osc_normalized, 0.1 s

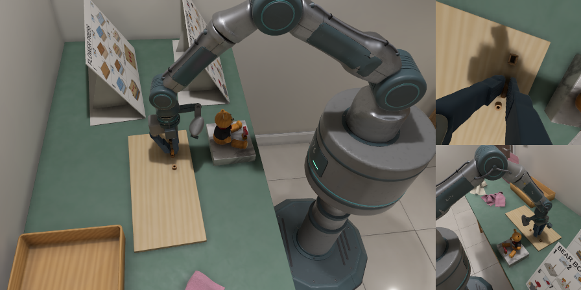R 632 -37 36, -7 0 -100, -99 -13 7, 8. Base. Camera 585 723 970, -8 -63 -77, -100 6 5

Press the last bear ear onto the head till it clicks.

[0.001, -0.002, 0.035, 0.000, 0.000, 0.000, 0.99, 0.000, 0.000, 0.000]
